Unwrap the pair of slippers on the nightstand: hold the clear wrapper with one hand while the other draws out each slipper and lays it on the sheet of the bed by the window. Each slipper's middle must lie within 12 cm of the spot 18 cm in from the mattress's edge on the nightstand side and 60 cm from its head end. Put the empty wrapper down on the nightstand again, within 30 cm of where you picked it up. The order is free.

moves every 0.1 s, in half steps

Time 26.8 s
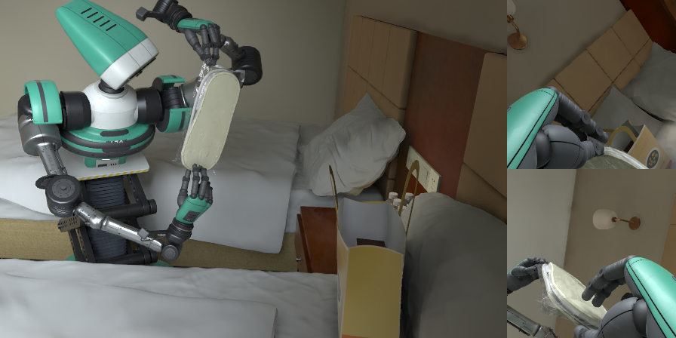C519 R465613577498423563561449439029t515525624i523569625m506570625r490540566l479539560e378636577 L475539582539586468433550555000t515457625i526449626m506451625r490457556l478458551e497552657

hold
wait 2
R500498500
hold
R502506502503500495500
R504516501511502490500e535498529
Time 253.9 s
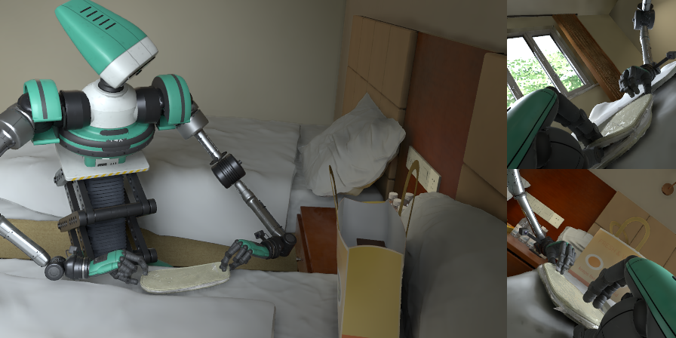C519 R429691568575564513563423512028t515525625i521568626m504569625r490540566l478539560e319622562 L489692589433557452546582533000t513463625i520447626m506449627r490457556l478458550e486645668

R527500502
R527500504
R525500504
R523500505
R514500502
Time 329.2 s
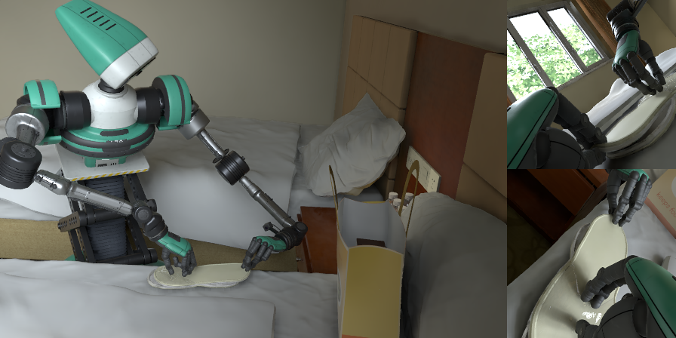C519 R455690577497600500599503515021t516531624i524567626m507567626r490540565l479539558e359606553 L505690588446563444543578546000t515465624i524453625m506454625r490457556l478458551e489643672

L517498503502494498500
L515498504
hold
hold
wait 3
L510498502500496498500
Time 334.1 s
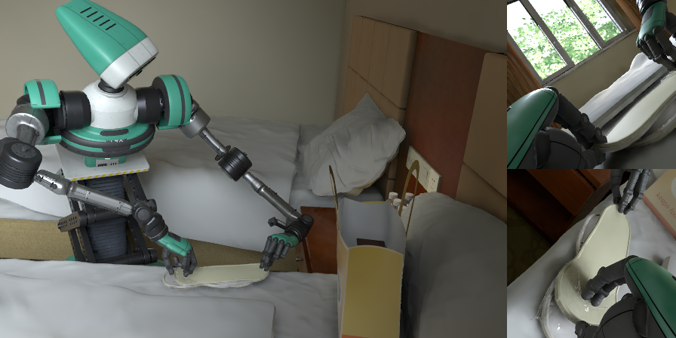C519 R455690577497600500599503515025t515530624i524570626m507570627r490540565l479539558e359606553 L519690589460568438536574558000t515465624i523453625m506453626r490457556l478458551e491641677

L514498502
L517498503502494498500
L519496503502492498500
Rt500497500i500495499m499495498r500500501l500500501 L521496505502492498500
L521496503502494498500
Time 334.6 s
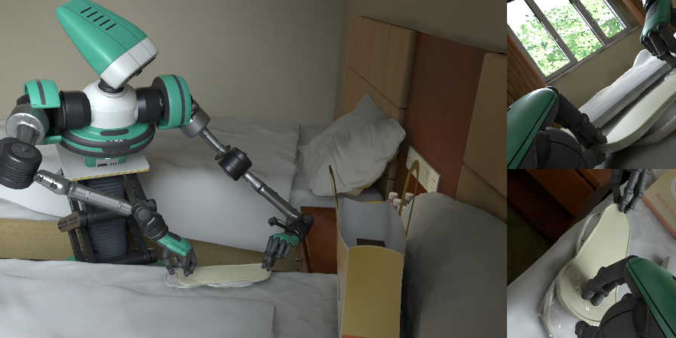C519 R455690577497600500599503515026t515529624i524570626m507572627r490540565l479539559e359606553 L521690590462568437534573559000t515465624i523453624m506453626r490457556l478458551e491641678

Ri499494498m498492497 L519498503502494498500
Ri499493498m498490496 L517498503502494498500
Rm499489496
Ri500493498m499489496
Rm499489497
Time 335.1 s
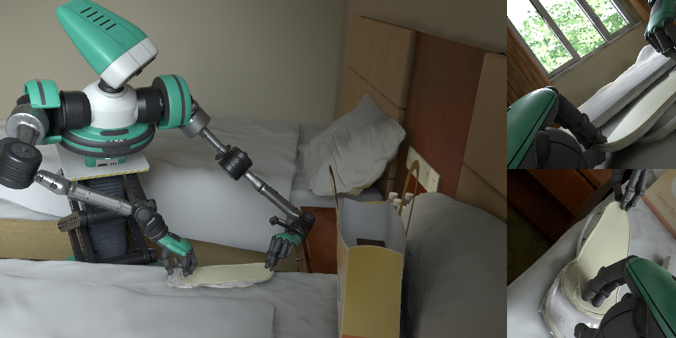C519 R455691577497600500599503515025t515527624i524568625m506567625r490540566l479539559e359606553 L523690590464569437533572561000t515465624i523454624m506453626r490457556l478458551e492641678

Ri500493498m500493498
Ri499492499m501503502
Rm501506503
Ri499492499
Ri499491498
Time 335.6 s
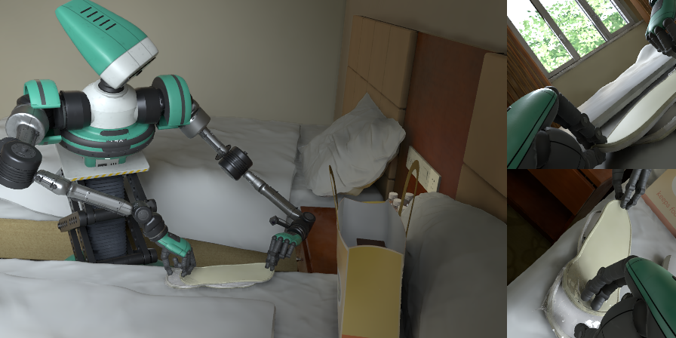C519 R455691577497600500599503515024t515527624i524567626m506566625r490540566l479539559e359606553 L523690590464569437533572561000t515465624i523454624m506453626r490457556l478458551e492641678

Rm500501500
hold
hold
hold
Ri498491497
hold
hold
hold
hold
Ri500492498m500501500
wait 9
Ri499493499m500501501
hold
hold
hold
Ri499493498
hold
hold
hold
Rm500500499
Ri499493497
hold
hold
hold
hold
hold
Ri499493499
hold
hold
hold
Ri500493498
hold
hold
hold
Ri499494498 L506498501
L508498501
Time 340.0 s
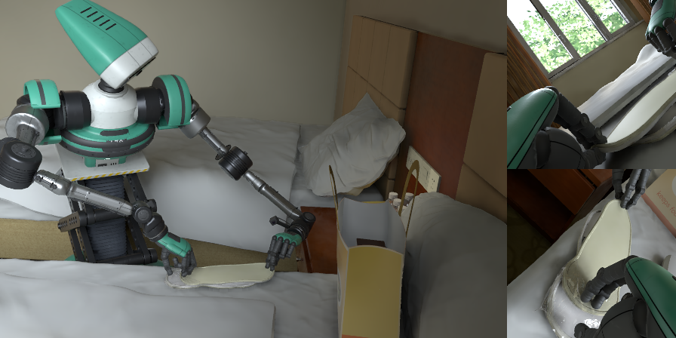C519 R455691577496600500599504515024t515527624i524566625m506567625r490540566l479539559e359606553 L523690590464569437533572561000t515465624i523454624m506453626r490457556l478458551e492641678

R496504501 L510498500500496498500
L512498502
R496504501 L515498504502494500500
R496504501i499492498 L516498501
R496506501i499491498 L516500501502496498500
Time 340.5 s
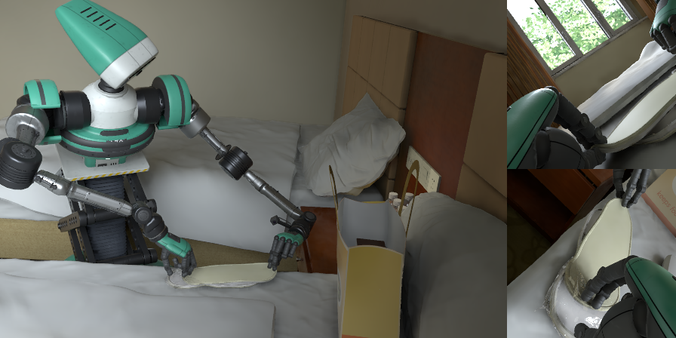C519 R455691577497600500599503515025t515527624i524568625m506567625r490540566l479539559e359606553 L525690590466569437531572562000t515465624i523454624m506453626r490457556l478458551e492641678

R496508499 L514500502500496498500
R496508499 L514498502500494498500
R496508501i499490498 L514498502
L517498503502496498500
R496506501i499490498 L515498504502496498500
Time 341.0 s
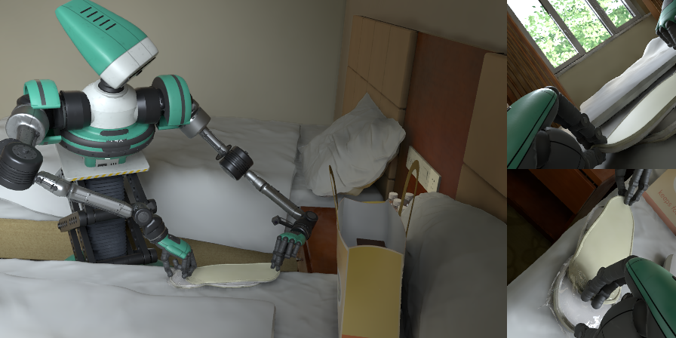C519 R455692577497600500599503515025t515527624i524568626m506567625r490540566l479539559e359607554 L528690590468570436530572563000t515465624i523454624m506453626r490457556l478458551e492640677

L515498504502494498500
Ri498489497 L516498501
Ri498488497 L516500501502496498500
R496504499 L514500502502496500500
Ri499492497 L510500502500496500500
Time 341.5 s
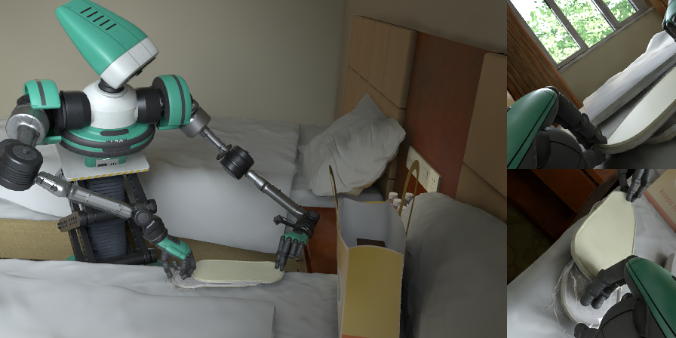C519 R455693577496600500599504515021t515527624i523560624m506567625r490540566l479539559e359607554 L531690591470570436529571564000t515465624i523454624m506453626r490457556l478458551e493640677

Ri500497498 L506498501
Ri500499499 L504498501500498498500
Ri501501500
Ri501502501
Ri501503501
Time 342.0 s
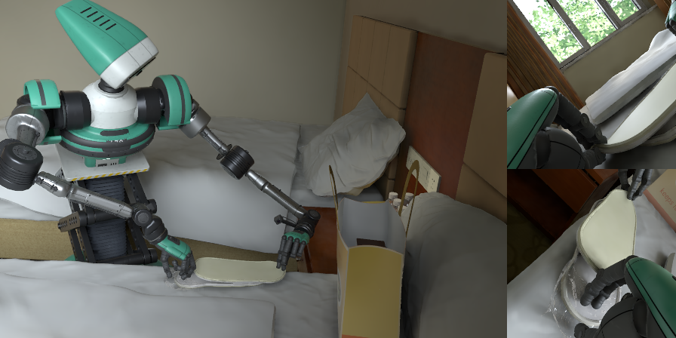C519 R454693577496600500599504515022t515527624i524561624m506567625r490540566l479539559e359607554 L532690591471570435528571564000t515465624i523454624m506453626r490457556l478458551e493639677

Ri500503501 L500500500
Ri500503501
Ri500502501
Ri500502500
Ri500501500
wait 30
Ri500499500
hold
hold
hold
hold
R498502500
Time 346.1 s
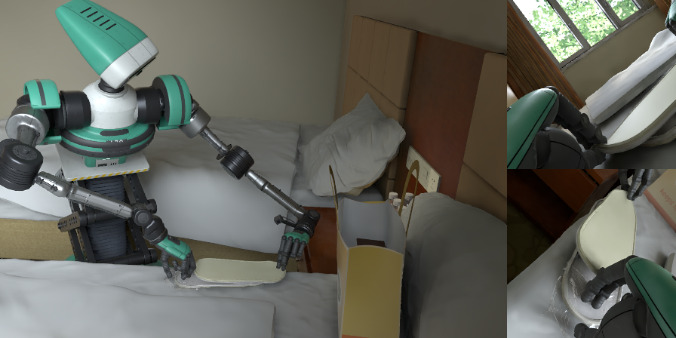C519 R455693577496600500599504515024t515527624i524566626m506567625r490540566l479539559e359607554 L532690591471570435528571564000t515465624i523454624m506453626r490457556l478458551e493640677

R498504500
hold
R500502500
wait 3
R500504500
hold
R498504500
hold
hold
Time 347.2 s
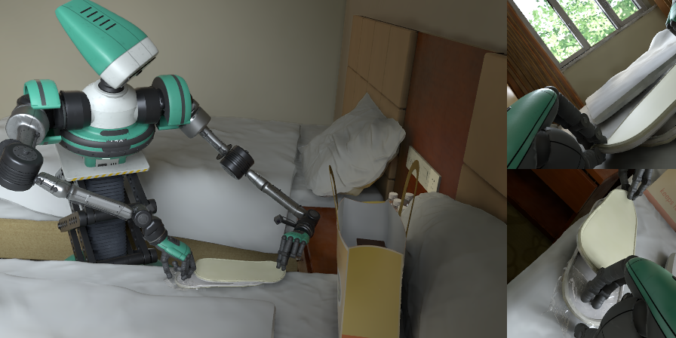C519 R455694577496600500599504515024t515527624i524566625m506567625r490540566l479539559e359607554 L532690591471570435528571564000t515465624i523454624m506453626r490457556l478458551e493639677

hold
L498490500500498500500
Ri499500500 L496478501500496500500
L494468501498496500500e501498544
Ri500501500 L492462499498494500500
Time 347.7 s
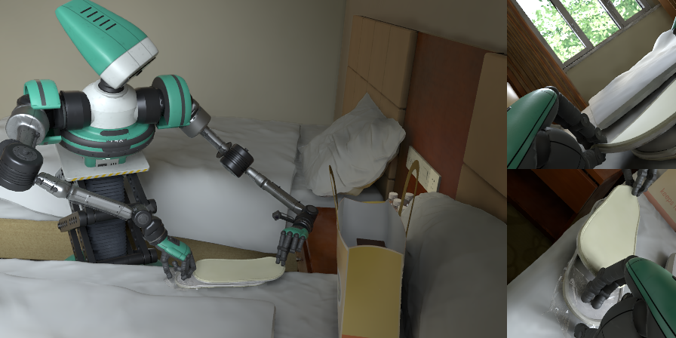C519 R455694577496600500599504515024t515527624i523566625m506567625r490540566l479539559e359607554 L531685591472570434526572565000t515465624i523454624m506453626r490457556l478458551e493640683

L490460500498494500500
L490458500496494501500
L490458500496494503500
L490458500496494503500
Rm500500501 L492458499498494500500
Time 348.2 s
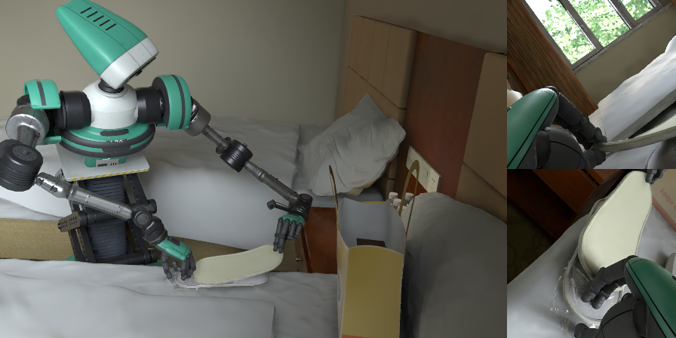C519 R454694577496600500599504515024t515527624i524566625m506567625r490540566l479539559e359607554 L528675591475568431522573564000t515465624i523454624m506453626r490457556l478458551e492639693

L490460500498494500500
L492464499498496500500
L494472501496496501500
L496484501
Rm500499500
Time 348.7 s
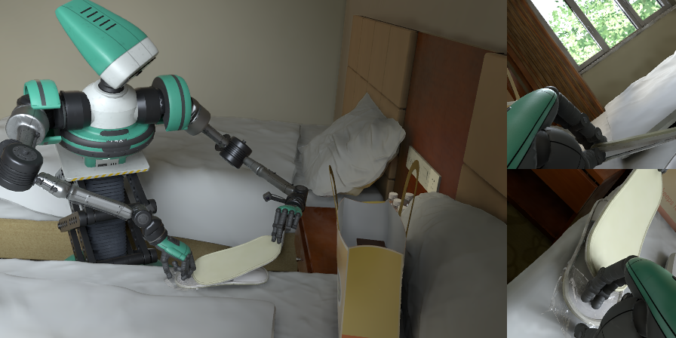C519 R455694577496600500599504515024t515527624i524566625m506567625r490540566l479539559e359607554 L526667590477567429520575564000t515465624i523454624m506453626r490457556l478458551e491638699

hold
Ri500500501
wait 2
L500490498
L497478496500496500500
Ri501501500m500501500 L495462495500494500500
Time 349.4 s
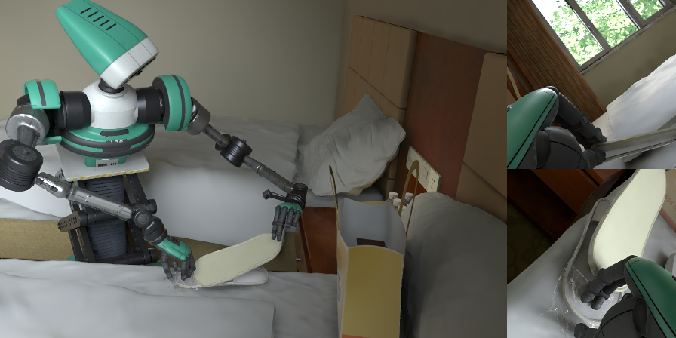C519 R455694577496600500599504515023t515527624i523566626m506566625r490540566l479539559e359607554 L526664590478567429519575564000t515465624i523454624m506453626r490457556l478458551e491637700

L493454495498492500500e493498519
L493448493498492500500
Ri500501500 L491448493498490500500
L491444491498490500500
L491444491496490503500
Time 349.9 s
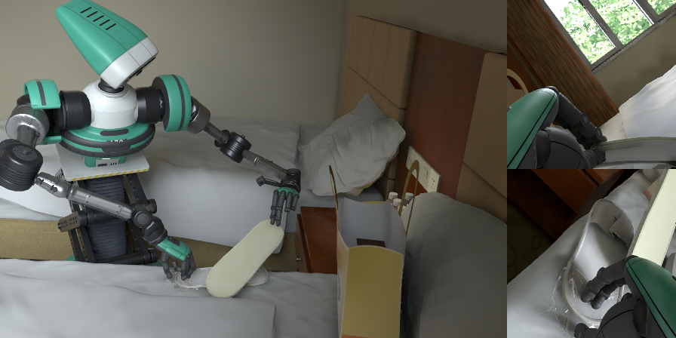C519 R455694577496600500599504515024t515527624i524566625m506566625r490540566l479539559e359607554 L524650588484565426514576564000t515465624i523454624m506453626r490457556l478458551e490635706

Ri500501500 L494448489496488501500e507480517
L498454486498486500500e509478517
L505460479500480500500
L510468474500474500500
L515472469498470500500
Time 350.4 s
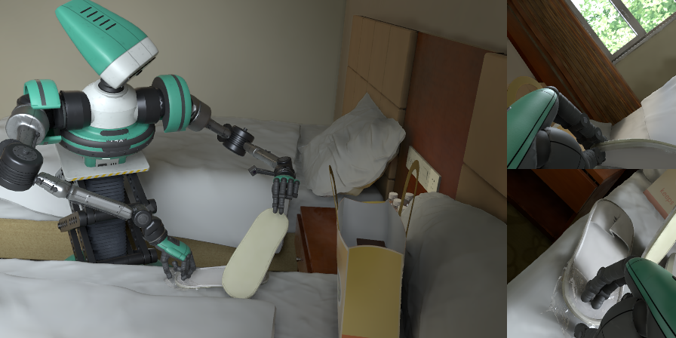C519 R455694577496600500599504515024t515527624i524566625m506566625r490540566l479539559e359607554 L525640583497565424502576565000t515465624i523454624m506453626r490457556l478458551e493629709

L517476467498468500500
L515480469500470500500
L512484476500474500500
L508490485500484500500
hold
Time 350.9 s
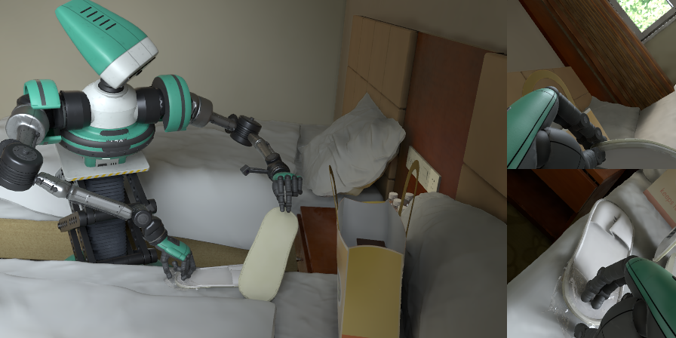C519 R454694577496600500599504515024t515527624i524566625m506566625r490540566l479539559e359607554 L529636577512565425488576563000t515465624i523454624m506453626r490457556l478458551e499619709

L502498500
Ri499501501
hold
hold
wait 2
R500498498i501501500 L502488498498492498500
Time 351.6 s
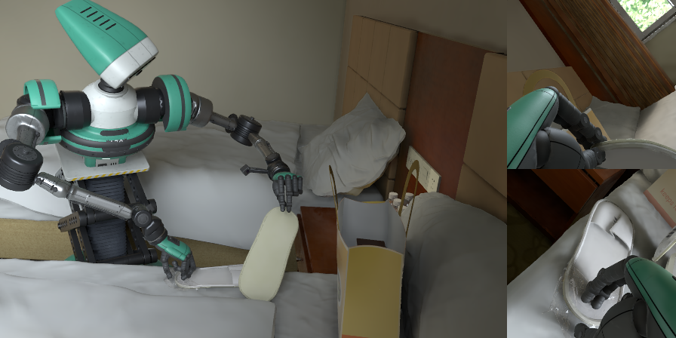C519 R454694577496600500599504515024t515527624i523566626m506566625r490540566l479539559e359607554 L529636577513564425488576563000t515465624i523454624m506453626r490457556l478458551e499619709

R500492498 L501476496496486499500
R506484499 L501464496496482499500
R517480503 L503460495496478499500
R533484507i500499500 L507460491494474499500
R544492509 L510468486494472499500
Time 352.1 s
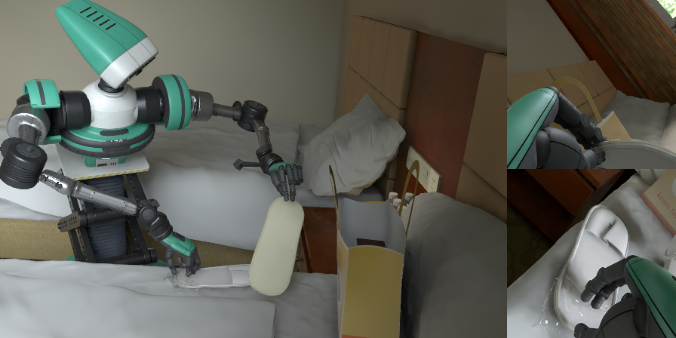C519 R459690577496600500599504515024t515527624i524567626m506567625r490540566l479539559e362606554 L531627575528561426477580556000t515465624i523454624m506453626r490457556l478458551e505605708

R546500511 L513480480496468499500
R540504510 L514488474498464498500
R528510508 L511494468498464498500t506461479
R513516504 L511496466497466496500
R504516501 L511498470497470496500
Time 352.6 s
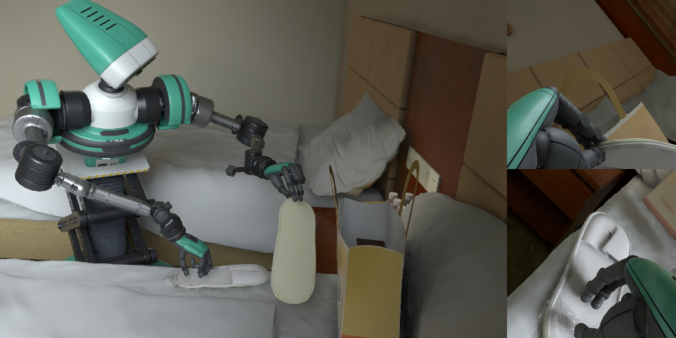C519 R467693579496600500599504515024t515527624i524566626m506567625r490540566l479539559e370608558 L536624568551558437463581545000t514465624i523454624m506453626r490457556l478458551e505616697

R500512500 L510496476498474498500
hold
R500504500 L501498496500494500500
L500500500
Ri500501500
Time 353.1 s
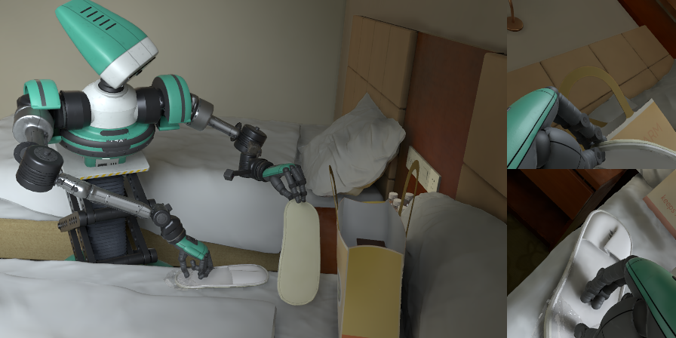C519 R467694579496600500599504515024t515527624i524565625m506566625r490540566l479539559e371609558 L537624566557558441459582541000t514465624i523454624m506453626r490457556l478458551e504623690

R498502500
hold
hold
R496502501t499500501
R490502500
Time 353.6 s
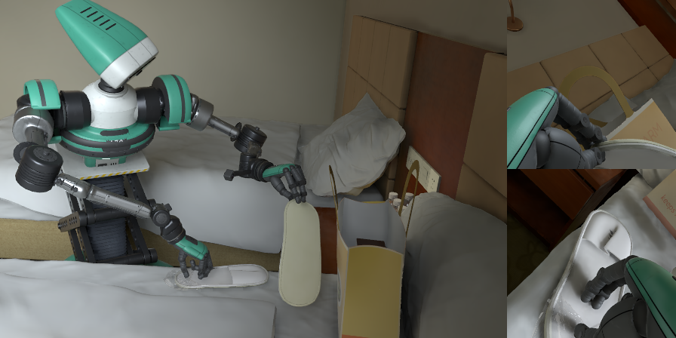C519 R466694579496600500599504515024t515527625i524566625m506567625r490540566l479539559e370609558 L537624566557558441459582541000t514465624i523454624m506453626r490457556l478458551e504623690

R484502499i500501500
R480502499
R477502497
R477502497
R477502495
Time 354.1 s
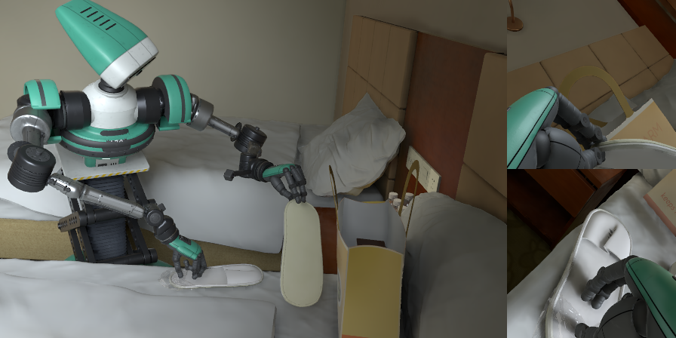C519 R462694579496600500599504515024t514528625i524568625m506567625r490540566l479539559e366609556 L537624566557558441459582541000t514465624i523454624m506453626r490457556l478458551e504623690

R477502497t501499500i499498500m500499500
R484502499
Rt501499499
hold
Ri500498499
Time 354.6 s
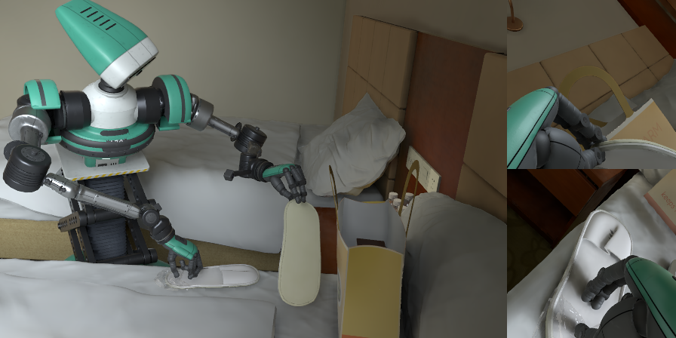C519 R459694579496600500599504515024t515527624i523567626m506566625r490540566l479539559e364608555 L537624566557558441459582541000t514465624i523454624m506453626r490457556l478458551e504623690

hold
Rm500501500
hold
Rt500500501i501499500
hold
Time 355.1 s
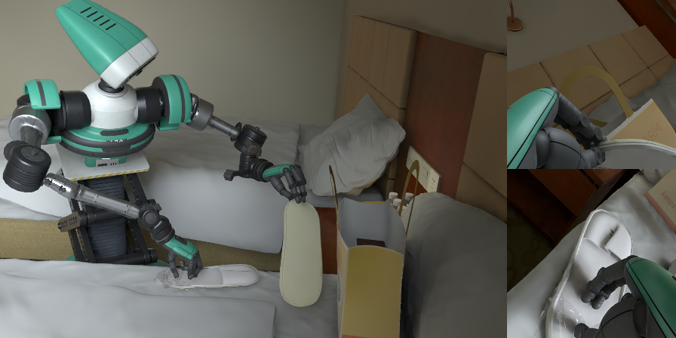C519 R459694579496600500599504515024t515527624i524565625m506566625r490540566l479539559e364608555 L537624566557558441459582541000t514465624i523454624m506453626r490457556l478458551e504623690

hold
hold
hold
Ri500501500
Ri500501501
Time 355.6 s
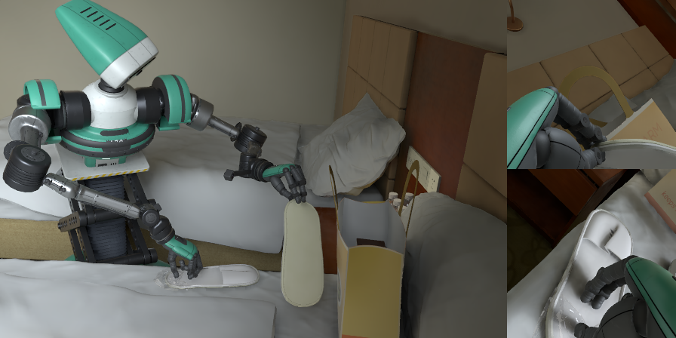C519 R459694579496600500599504515023t515528625i524565625m506567625r490540566l479539559e364608555 L537624566557558441459582541000t514465624i523454624m506453626r490457556l478458551e504623690

R494502499 L504508501
R486500498t499499500 L510520502
R475500498i499501500 L516534501
R469502497 L518542501
R465502495t500499500 L514548502
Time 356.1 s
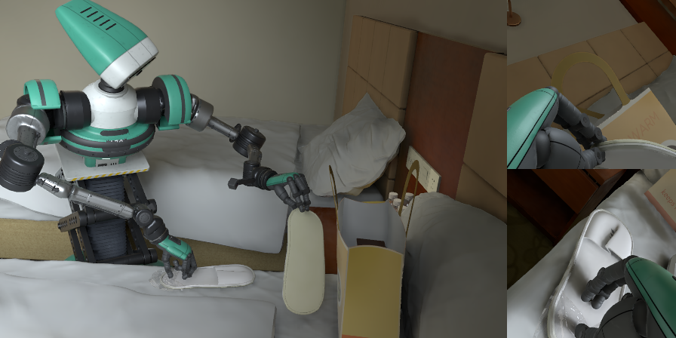C519 R454694578496600500599504515025t514527625i523568626m506567625r490540566l479539559e360608554 L541632566557558441459582541000t514465624i523454624m506453626r490457556l478458551e503624690

R461500496i500499500 L509548503
R459500496 L497546507
R459500498i500498500 L483540511502500502500
R461500498 L472536516505500503500
R461500496i500498499 L467528521505500505500
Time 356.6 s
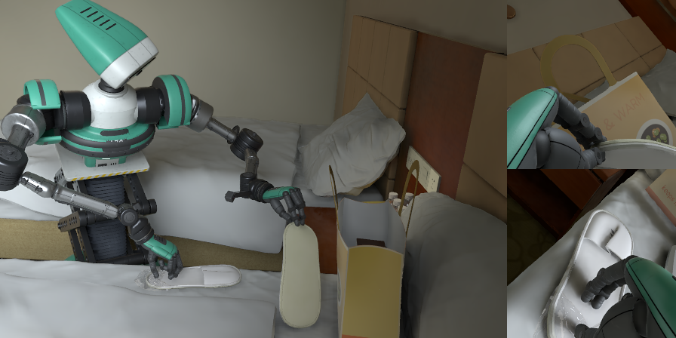C519 R445694577496600500599504515025t514527625i523567626m506567625r490540566l479539559e351607552 L538642568556559442459580543000t514465624i523454624m506453626r490457556l478458551e501627692

R461500496t501500500 L463526524505500505500
R461500496 L461524524505500505500
R463500498 L459526523505500505500
R465500497i500501500 L461528522505500503500
R469500497m500499500 L463532520
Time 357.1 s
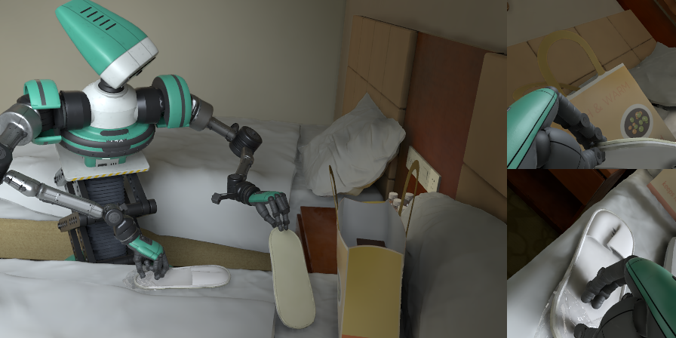C519 R434694576496600499599504515024t515527625i523566625m506567625r490540566l479539559e341606552 L527650575553564445455577546000t514465624i523454624m506453626r490457556l478458551e500627697

R475498498 L463534520
R484500499 L462536518500500502500
L464538518
L468540517
L468540517
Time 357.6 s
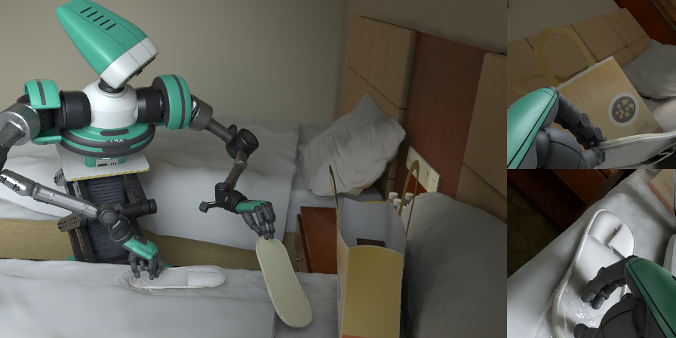C519 R432694576496600500599504515024t515527625i523566625m506566625r490540566l479539559e338605552 L518660579553565445455576546000t514465624i523454624m506453626r490457556l478458551e496630700

L470542515
L474544516
L476544516
L476544516
L480538513
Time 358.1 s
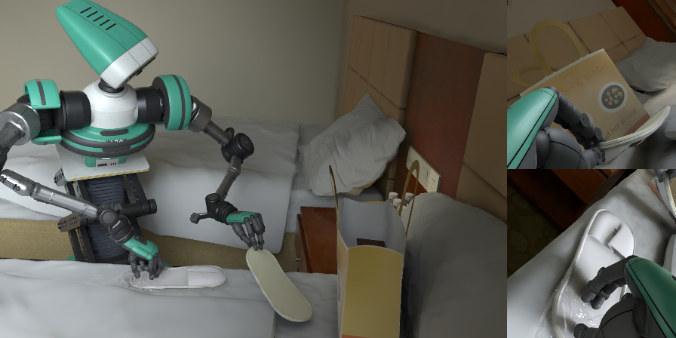C519 R432694576496600500599504515024t515527625i523566625m506566625r490540566l479539559e338605552 L511671583553565445455576546000t514465624i523454624m506453625r490457556l478458551e492635702

Rm500501500 L481532511
L489518506
L496506503
hold
hold
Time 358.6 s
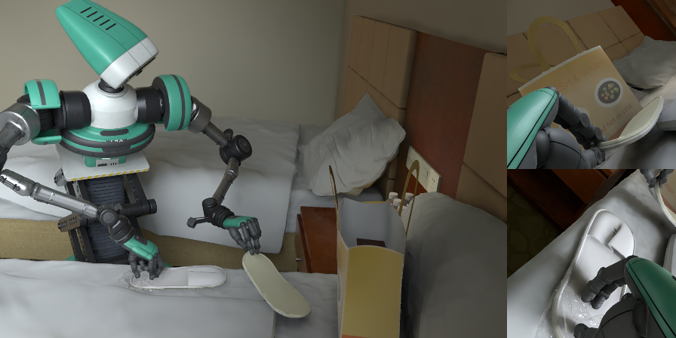C519 R432694576496600500599504515024t515527625i523566625m506566625r490540566l479539559e338605552 L509675585553565445455576546000t514465624i523454624m506453625r490457556l478458551e491636702

Ri500500501
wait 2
Ri501500500 L496506501
L490514502
L485524504
Ri500501500 L483530505
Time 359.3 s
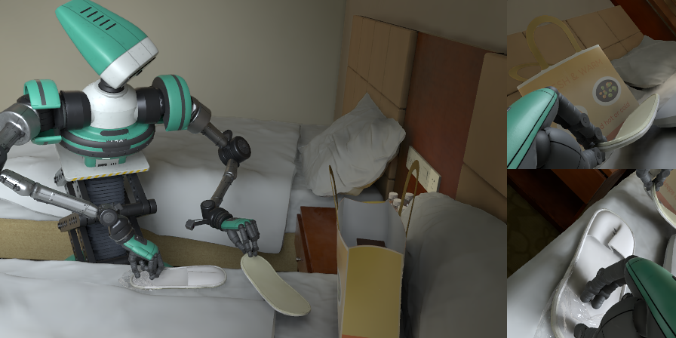C519 R432694576496600500599504515024t515527625i524566626m506567625r490540566l479539559e338605552 L508677585553565445455576546000t514465624i523454624m506453625r490457556l478458551e489638702

L483534505
L482532503
Rm500499500 L485530504
L486526504
L490524504
